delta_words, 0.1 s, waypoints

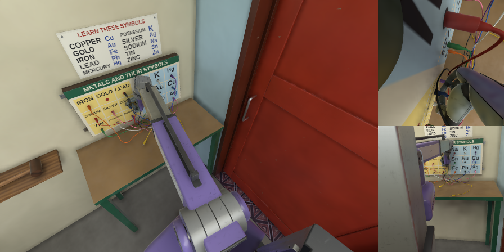R -356 667 745, -88 48 -7, 45 86 24, 0, tips 13 38 104, 19 56 102, 7 32 70, -8 29 64, -17 30 57. Base. Camera 855, 0 74 67, 100 0 0

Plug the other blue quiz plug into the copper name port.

R right 1 down 1 near 2 tipaway 0t506514490i503487491m500500503r500500502l500500502 B500500500
